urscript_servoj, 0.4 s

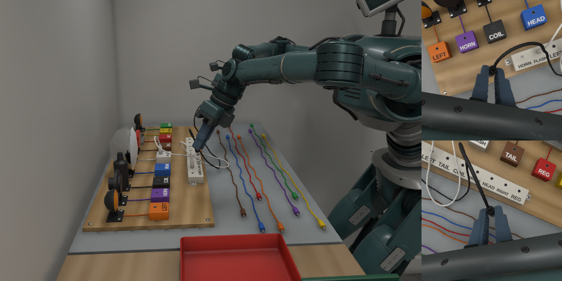R joints 93 50 -90 113 -107 73 23, 511 -167 146, 44 14 -89, 63 -76 19, 11. L joints 109 42 -111 103 -102 64 36, 554 180 146, 46 -3 -89, -43 -89 -19, 11. Torso joints 354. Base. Camera 514 1242 494, 1 -95 -30, -100 -1 0
servoj([1.6216, 0.8724, -1.5626, 1.9677, -1.8749, 1.2677, 0.4094]) # right
rq_move(229) # right
servoj([1.9084, 0.7361, -1.9412, 1.7946, -1.7720, 1.1206, 0.6355]) # left
rq_move(229) # left
set_torso([0.354])
set_base([0.000, 0.000, 0.0000])

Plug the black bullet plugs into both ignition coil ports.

servoj([1.4950, 0.8065, -1.5450, 2.0757, -2.2357, 1.1063, 0.9382]) # right
rq_move(255) # right
servoj([1.8021, 0.7954, -1.9177, 1.8633, -2.1415, 0.9409, 1.1001]) # left
rq_move(255) # left
